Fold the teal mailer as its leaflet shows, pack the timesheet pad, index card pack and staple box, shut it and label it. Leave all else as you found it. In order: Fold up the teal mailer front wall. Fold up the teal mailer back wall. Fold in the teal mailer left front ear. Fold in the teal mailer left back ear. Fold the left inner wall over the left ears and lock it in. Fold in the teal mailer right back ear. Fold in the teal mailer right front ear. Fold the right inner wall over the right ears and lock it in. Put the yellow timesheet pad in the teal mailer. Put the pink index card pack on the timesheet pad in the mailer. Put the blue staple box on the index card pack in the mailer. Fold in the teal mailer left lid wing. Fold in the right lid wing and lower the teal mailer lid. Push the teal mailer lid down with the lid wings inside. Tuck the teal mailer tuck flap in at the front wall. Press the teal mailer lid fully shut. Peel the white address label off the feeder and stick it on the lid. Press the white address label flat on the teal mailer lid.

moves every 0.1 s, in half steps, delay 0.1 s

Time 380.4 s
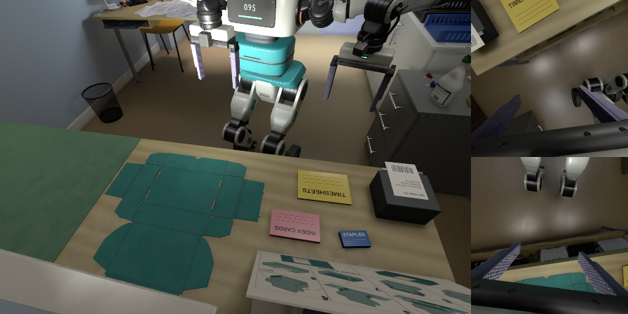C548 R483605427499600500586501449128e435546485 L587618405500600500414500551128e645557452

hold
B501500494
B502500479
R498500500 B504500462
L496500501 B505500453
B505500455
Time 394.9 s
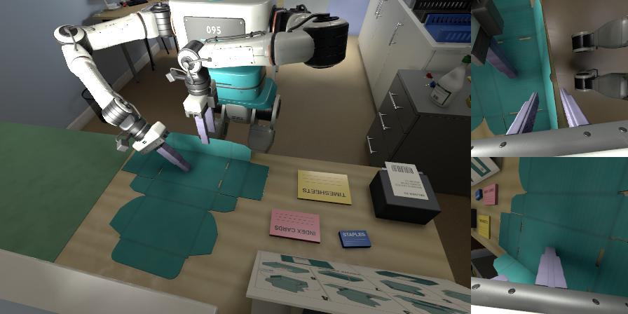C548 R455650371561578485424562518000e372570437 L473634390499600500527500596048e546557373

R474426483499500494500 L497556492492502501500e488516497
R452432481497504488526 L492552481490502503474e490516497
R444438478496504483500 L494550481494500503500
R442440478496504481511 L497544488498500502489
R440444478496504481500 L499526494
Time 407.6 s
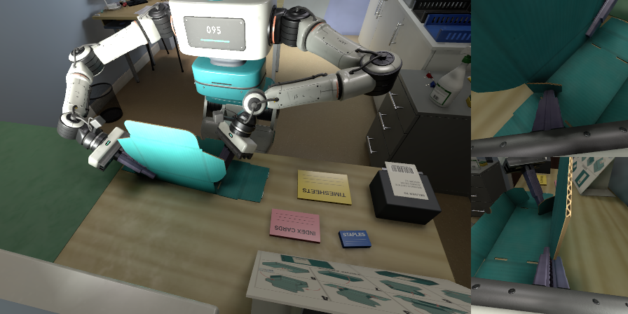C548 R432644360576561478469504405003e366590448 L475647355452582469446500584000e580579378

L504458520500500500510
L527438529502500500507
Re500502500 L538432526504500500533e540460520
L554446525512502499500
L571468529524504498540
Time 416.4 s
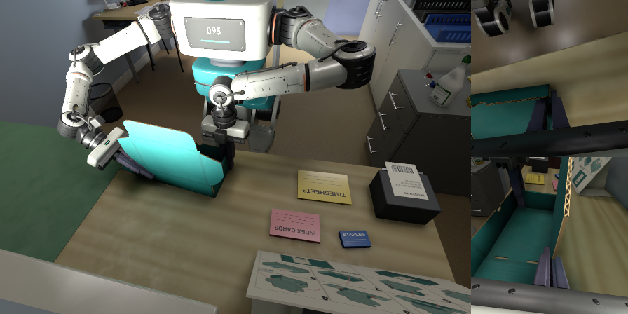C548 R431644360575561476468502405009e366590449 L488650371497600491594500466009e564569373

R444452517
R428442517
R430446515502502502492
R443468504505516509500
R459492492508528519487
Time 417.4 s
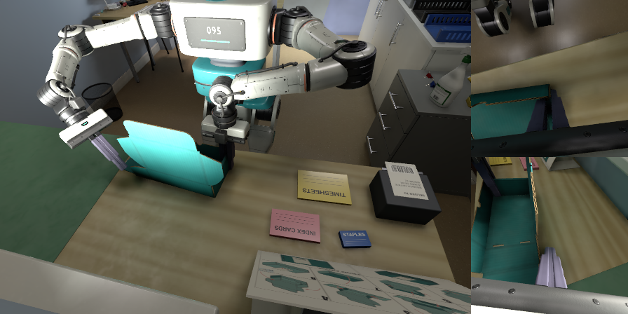C548 R412639360549578461438500422000e360577458 L488650371497600491594500466009e564569373

R527560495502508504500
R524538520502514502500
R519516548502524502500
R523504555504534502500
R531504549506542501500
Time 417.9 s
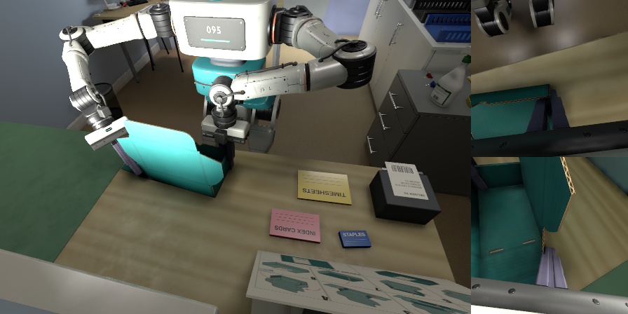C548 R418647367539580454424499435000e358577463 L488650371497600491594500466009e564569373

R543504536506544501500e499508506
R552504525506544503500e509518475
R558502502504534500500e519510446
R560500480502518500500
R552500463500508500500
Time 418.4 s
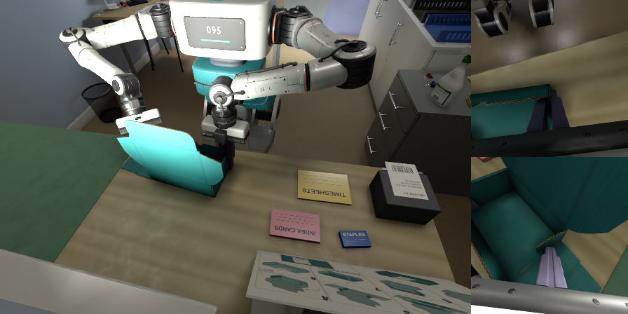C548 R433647371521582447407500463000e361579455 L488650371497600491594500466009e564569373

R539502452
R522502464
R508502485
hold
hold
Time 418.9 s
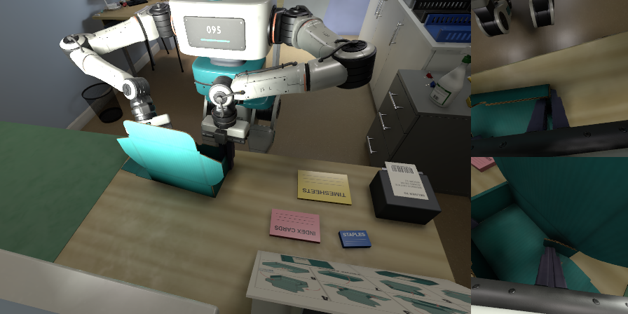C548 R438647365520582446407500465000e366580446 L488650371497600491594500467009e564569373

hold
hold
R498504496
R499504494
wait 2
R498476518
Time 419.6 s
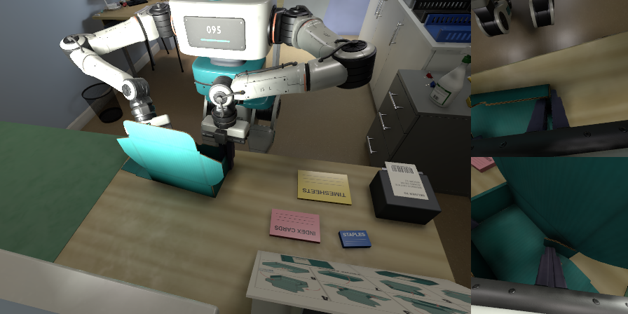C548 R438647364520582446407500464000e366580446 L488650371497600491594500467009e564569373

R498448538502498500500
R495434548502492502500
R491440549504482504500
R490464559509468507500 L502528500502498498500
R491486567513454509500e481474548
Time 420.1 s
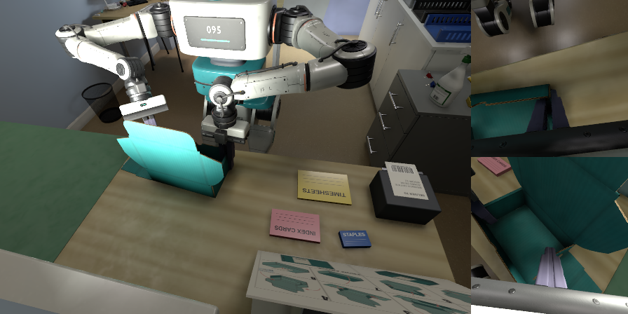C548 R437633376523583450411498455000e360573457 L488650371497600491594500467009e564569373

R491498571513446511500
R491502573513444511500
R489502575513444511500
R489502573513446513500
R493510566511452511500
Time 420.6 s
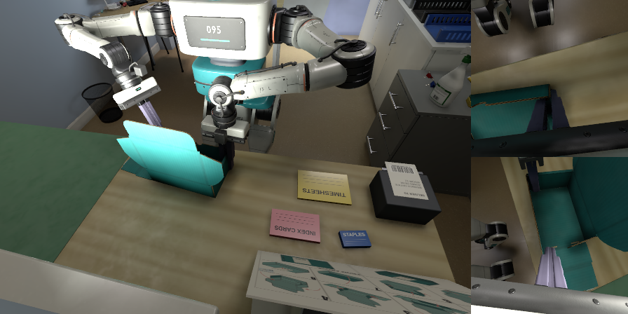C548 R434632398533591474444497417000e357570467 L488650371497600491594500467009e564569373

R503522555511460509500
R517546536507476507500
R526564519504490502500
R514562503502496500500e506516484
R495548489
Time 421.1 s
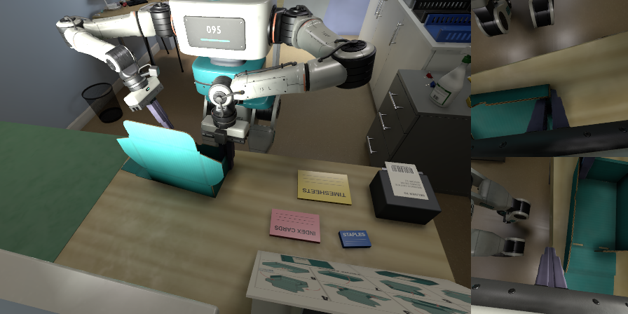C548 R437643409532594489467500405000e358574464 L488650371497600491594500467009e564569373

R471526469
R456508453
R462502440
R480502434
R507502432
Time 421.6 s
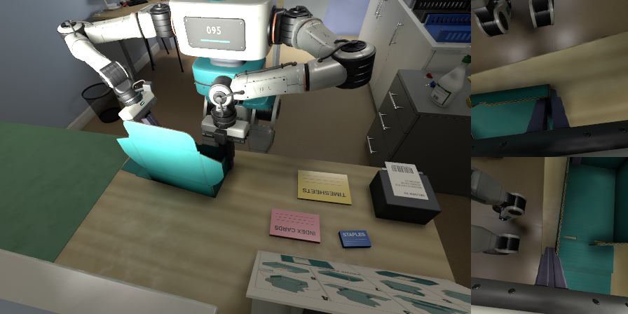C548 R430647398533594489468500405000e359575460 L488650371497600491594500467009e564569373

R530502437
R553502455e528494438
R563500476
R562500498
R551498513
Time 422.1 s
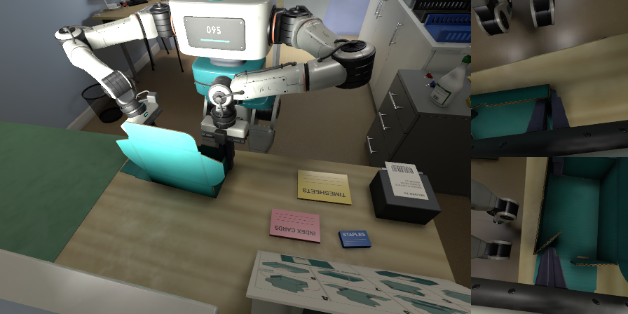C548 R441647387532594489468500405000e366574445 L488650371497600491595500468009e564569373

R518482498
R488460479
R466442477502504498500
R453438489504514496510
R441460508513534491509
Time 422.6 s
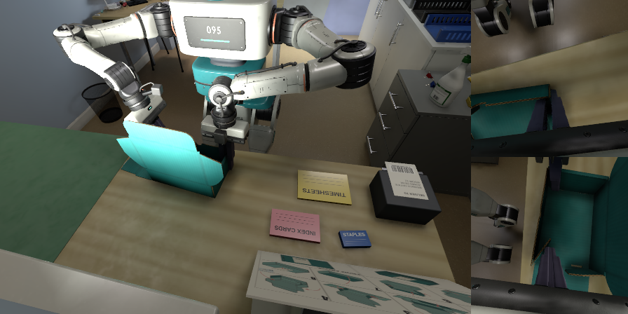C548 R440637385533594489465501406000e365570447 L488650371497600491594500466009e564569373

R430486521519554486517
R423498529524566484500e466502579
R422502533526572482524e469500587
R420506532526574482500
R420506532526572482511
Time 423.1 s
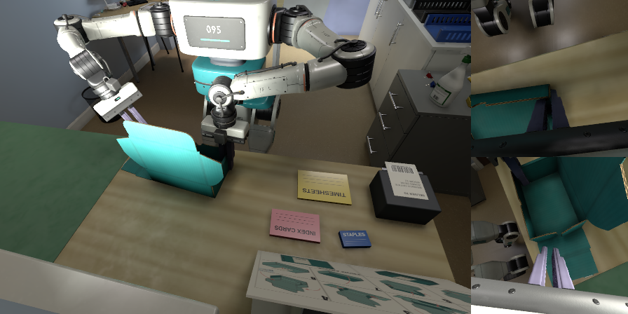C548 R420633392539591486422524443026e357571470 L488650371497600491594500466009e564569373

R420506532528572483500
R420506532528572483508
R421504530526572484500
R425504529524566484500
R454504518515540489500
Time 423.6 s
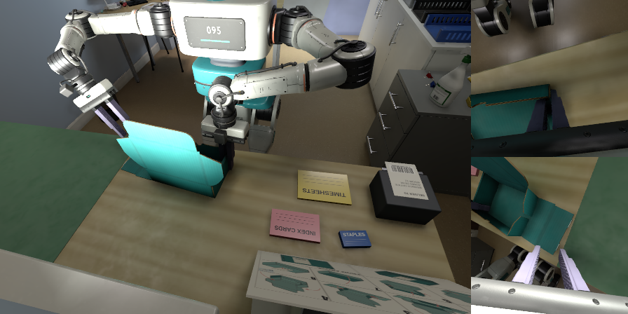C548 R398634402542588479412545513042e355573491 L488650371497600491594500466009e564569373

hold
R500502496502500502500
hold
hold
R501522494500500500500 L504520500507498509500
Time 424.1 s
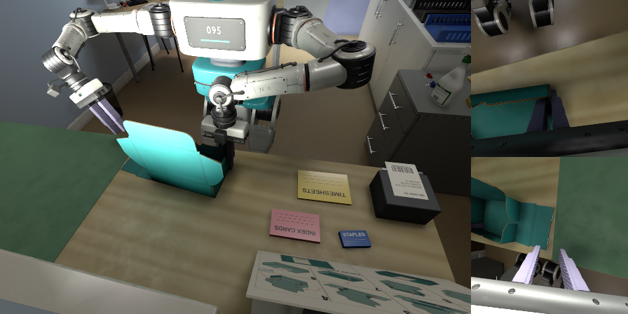C548 R395634403542588478415547525042e355573492 L488650371497600491594500466009e564569373

R499542492 L504512500510498517500
R499550492500502500500 L502502498510498519500
R503546490 L502496498510498517500
R527534487 L500494500507498513500
R548522483e497498470 L500498502502498504500
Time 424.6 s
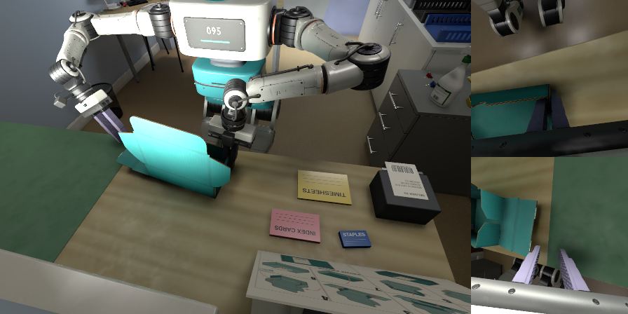C548 R395645401542588477416547526042e355575489 L489649370482598498593516468009e576572376

R540510486e499494474 L498508502497500492500
R523502490 L498516502494500483500
R519500494 L497520506496500481500
R523496494 L497524508498500484500
R535480489 L499528508499500490500
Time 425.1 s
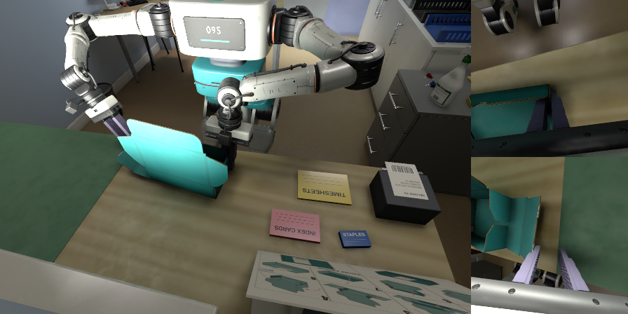C548 R404646398542588477416547526042e355574484 L489650370494600492595503467009e566570373

R548464483502500500500 L499528508502500496500
R552454479502500502500
R552450479502500504500
R554454479503500506500
R556462479505500509500
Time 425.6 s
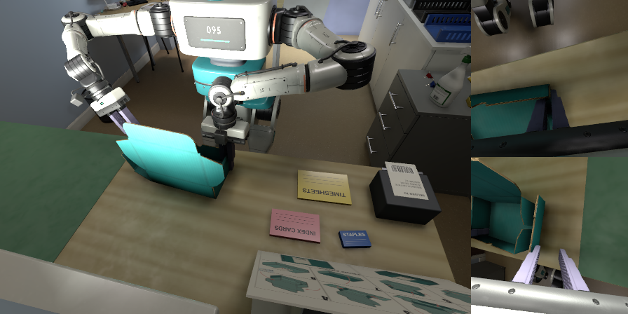C548 R416635394539589478415544527042e356571474 L489650370498600491595499467009e564569373

R556472479505500511500
R554482479505500515500e521466430
R548494481506502519500
R544506484508502521508
R538518486510502523500
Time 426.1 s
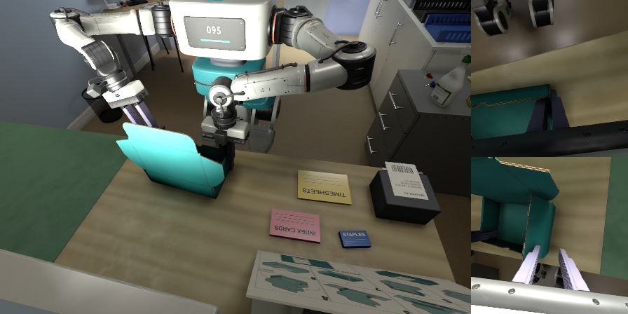C548 R431629389525595482409530530042e363562453 L489650370497600491594500467009e564569373

R531528487510502525500
R521538492510502525500
R511544495510502523500
R504548498508500517500
R502552498505500511500
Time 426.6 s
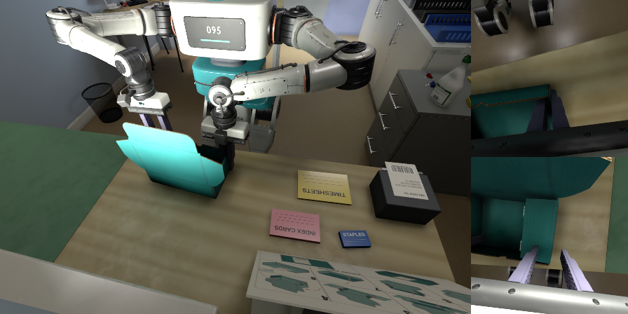C548 R437638387502600490406505534050e375560435 L489650370498600491594499467009e564569373

R498554500503500506500
R498554502504500504500
R498536500
hold
hold
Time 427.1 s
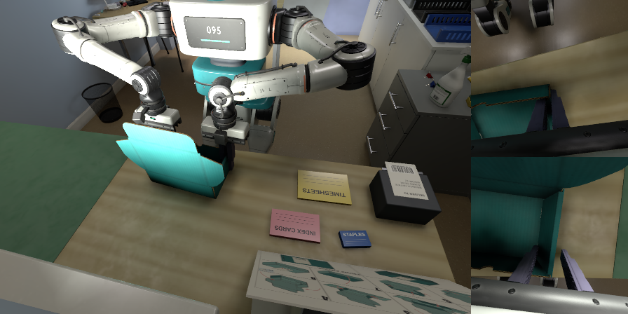C548 R437648387498600493406500534050e377564432 L489650370498600492594500467009e564569373

R496504500500500502460
R496504500500500502460
R498502500500500500460
hold
R498502498502500500460
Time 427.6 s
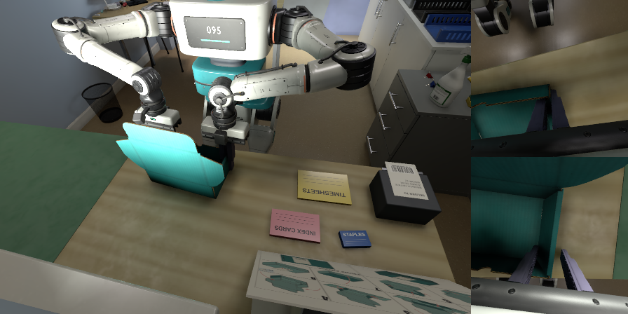C548 R437648387498600492406501534030e377564432 L488650370497600492594500467009e564570373

hold
R500504498
hold
hold
R504506496500502498497
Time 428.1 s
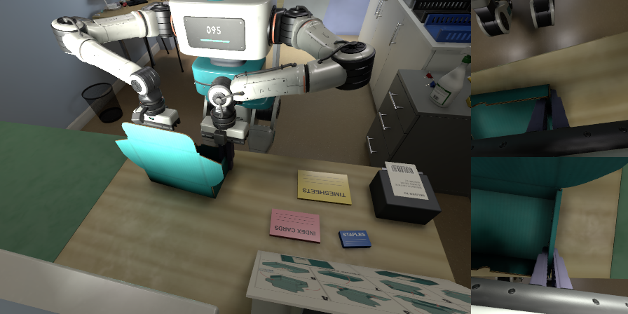C548 R436648387497600493406499533009e377564432 L488650370497600492595500467009e564570373

R500508498
R500518498
R500528498
R500538498500502500505
R500548498e503516494
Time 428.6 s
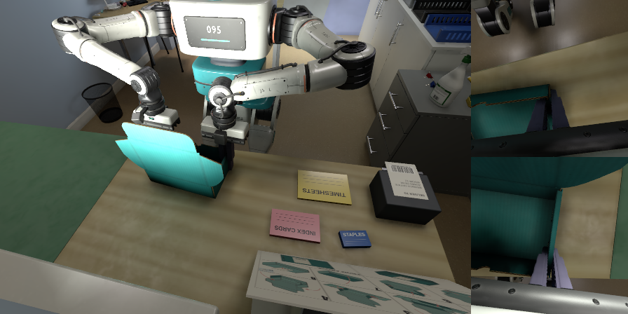C548 R436649387496600492406499533010e377564432 L488650370497600492595500467009e564570373

R500546498e500516496
Re500518496
hold
hold
R500520500 L504514504
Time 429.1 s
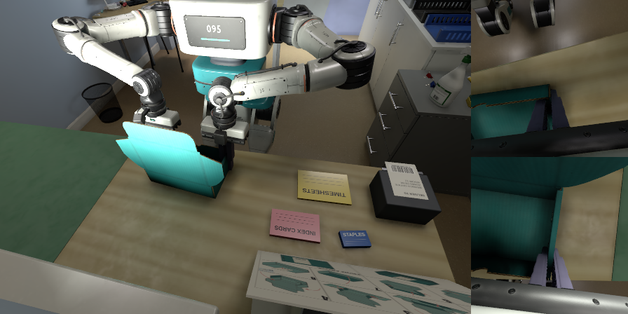C548 R436650387496600491406499533010e377564432 L488650370497600492595500467009e564569373

R500504496 L502502500
R494500479 L498500484
R486500458 L490500463
R481500450 L485500452e480496496
R481502450 L483502452e478496496
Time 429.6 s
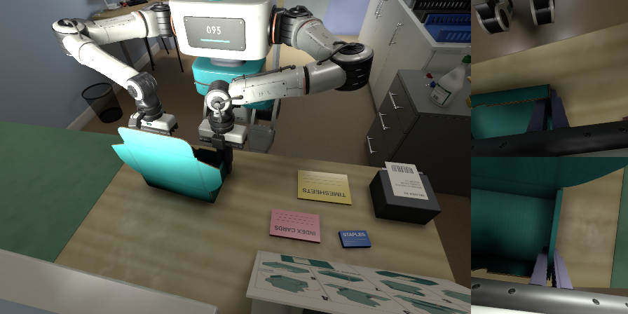C548 R433649380497600493405500532009e378565431 L486650364497600493595500468009e562569372

R481502450500504500500 L483502452e476500496
R482502454500504500519 L484502456498500500519e480502498
R489502471e509504493 L491502473
L499502492
R500502498
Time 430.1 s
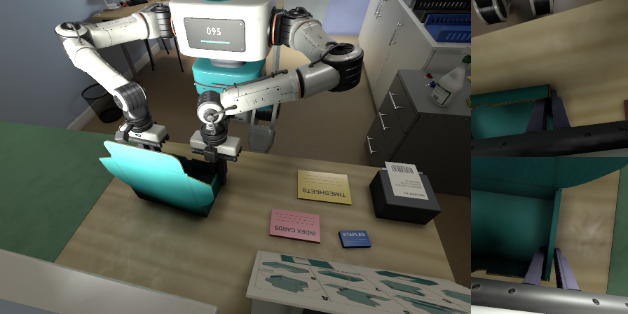C548 R430649371497600492406500533028e381565428 L483650355497600493595500468028e558569371

hold
hold
R502494500 L500492500
R502464500 L500456500
R500434500 L500422500500498500503
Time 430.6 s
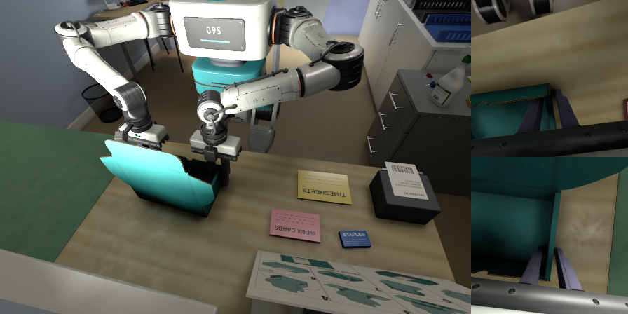C548 R430646371497600493406500534028e381564429 L483646355497600492595500468028e558567372

R498422500 L506416501502486502500
R496430500 L516430500506468503511
R480462500 L530458497514440505500
R466498501 L541482496517414508511e541494510
R474520497 L545494496519404508500e549498513
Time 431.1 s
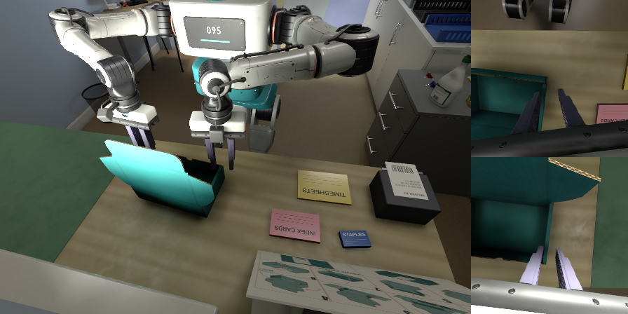C548 R426633371497600493406500534028e378558432 L489630354495600499599505512047e565561374

R490526499 L545492496519402508507e555504515
R500526500 L545492494517404508500e555506517
R500528500 L547496495517408508511e558506522
R498530502 L553500493516416506500e564504528
R498524502 L565504490512428501515e563504532
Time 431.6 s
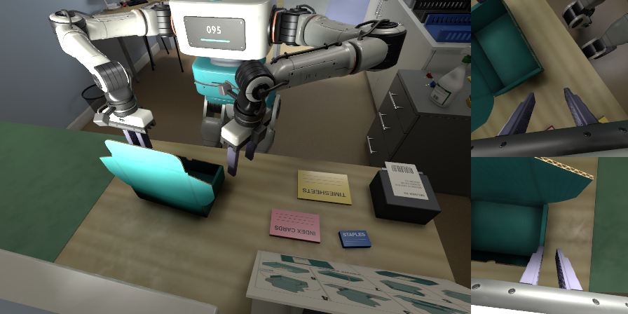C548 R425635370498600492406501534028e377560433 L503628353484598506552503586065e582562380

R496496502502496502500 L585514490506452497500e565510537
R490464501498488502500 L607522491501474490516e568514543
R480454498492470499500 L617524494497486488500e564512547
R470466499488450495503 L617524494497490488515e556512546
R462478498487440493500 L615526493497492486500e555514550
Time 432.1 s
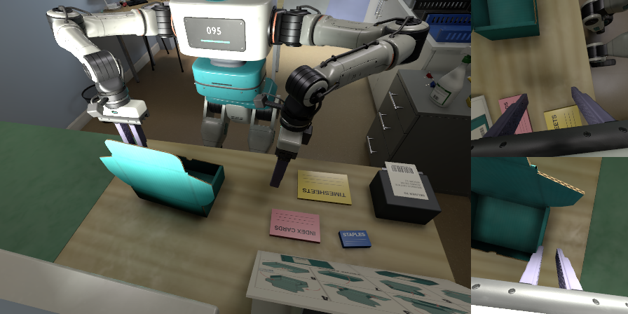C548 R421628370502599487401504511028e373559438 L532633351489599503525500597111e600566392

R458482500485436492504 L617528494497492486516
R460482500483434492500 L617528494497490486500
R460482500484432494505 L607524493497490488500
R460482502484432494500 L567514497
R459482504485434492505
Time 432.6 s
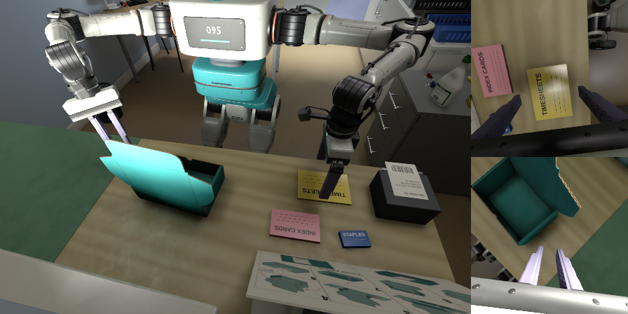C548 R409623371520596480414507449033e363564452 L560640349499600500518500598127e611570404

R460482502485434492500e487508525 L500500498
R460484502484432494500
R459482504484432494500
R463484506485438492500
R478490504490462495500
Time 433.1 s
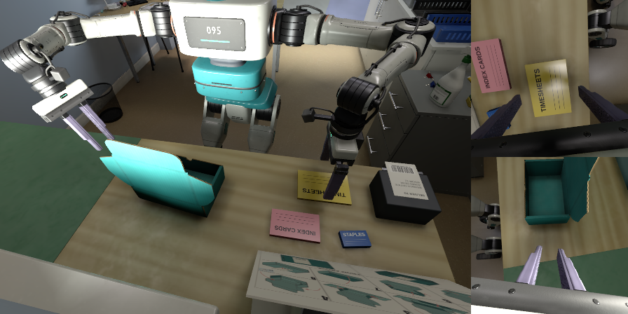C548 R398618372539591485461501408035e361567456 L560640349500600500518500598127e611570404

hold
R502500500500498502500
hold
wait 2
R500500502 L500500502
hold
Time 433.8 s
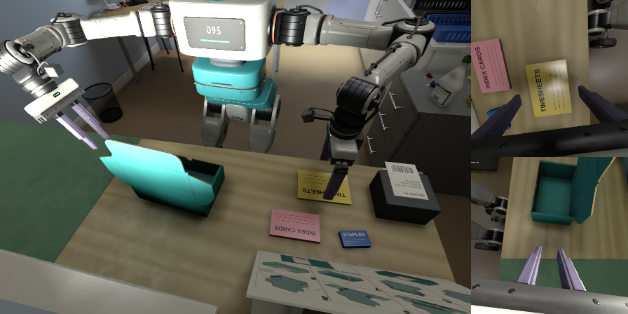C548 R397617372540591486466500406035e361567456 L560640349500600500518500598127e611570404

R500500502
hold
hold
L502532498
L502560498500500500494
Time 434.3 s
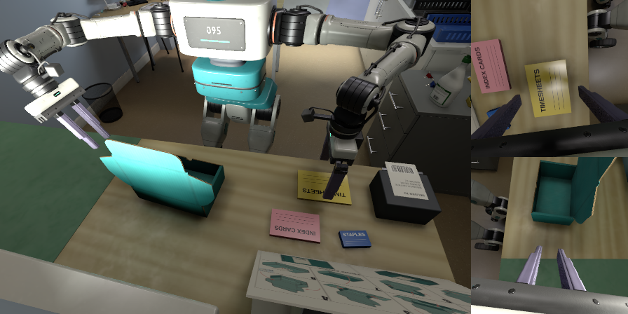C548 R397617372540591486466500406035e361567456 L560642349500600500518500598127e611571404

L502558498
L500538498
L500518500
hold
L500500500
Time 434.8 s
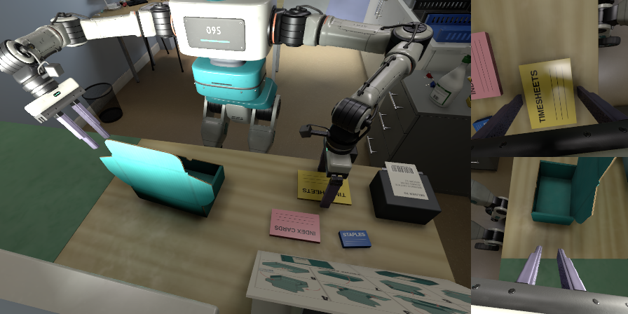C548 R397617372540591486466500406035e361567456 L560652349500600500518500598121e611573403

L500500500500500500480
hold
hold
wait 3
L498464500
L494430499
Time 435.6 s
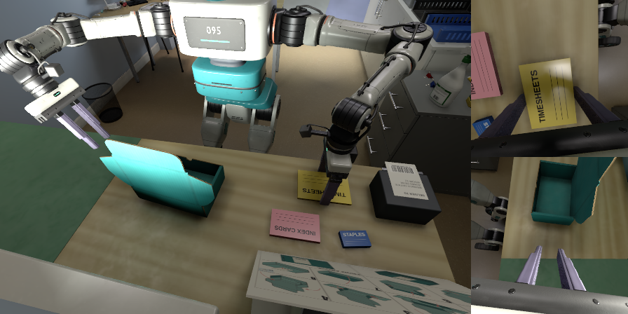C548 R397617372540591486466500406035e361567456 L560651349500600500518500598104e611572404

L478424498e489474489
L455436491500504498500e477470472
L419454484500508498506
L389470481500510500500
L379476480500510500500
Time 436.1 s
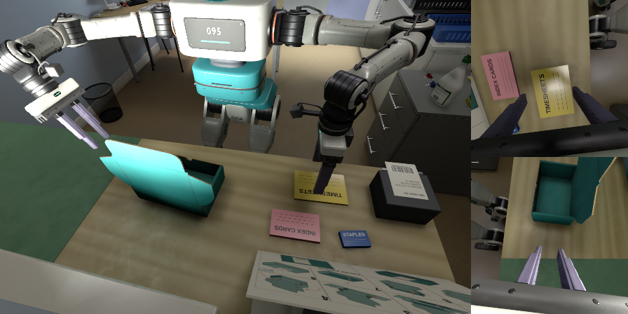C548 R397617372540591486466500406035e361568456 L546634346500600500522500598101e601565393

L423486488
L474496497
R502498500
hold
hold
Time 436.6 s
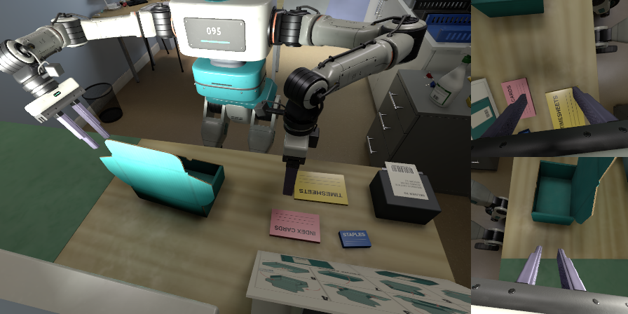C548 R397617372540591486466500406035e361568456 L533631344500600500525500597101e594563387

L547516509500496500513
L597534516500492500526
L615540519500490502500
L605536518500490500500
L561522512
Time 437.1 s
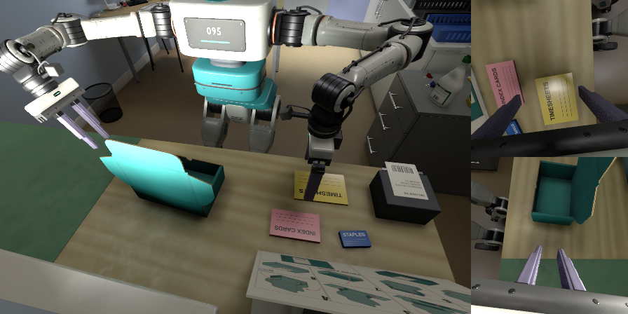C548 R397617372540591486466500406035e361568456 L553638348500600500519500598127e609570401

L518506504
hold
hold
L500532498
L500562498500500500494
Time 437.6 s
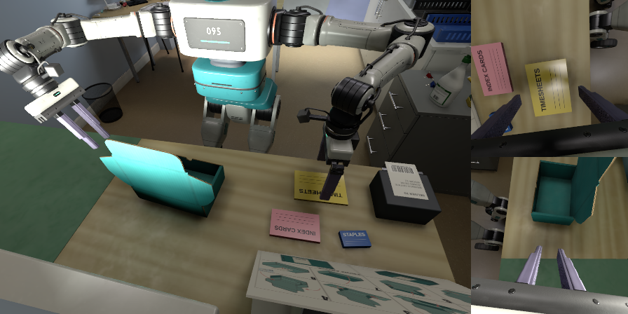C548 R397617372540591486466500406035e361568456 L557640348500600499518500598127e610571402

L500558500
L500538500
L500518500
hold
hold
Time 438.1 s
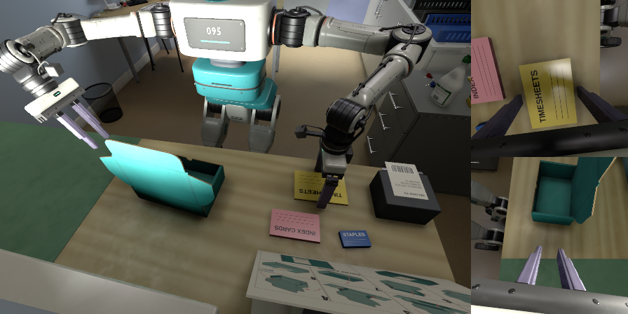C548 R397617372540591486466500406035e361568456 L558652348500600500518500598121e609573402

L500500500500500500480
hold
hold
hold
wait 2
L500464500e500488502
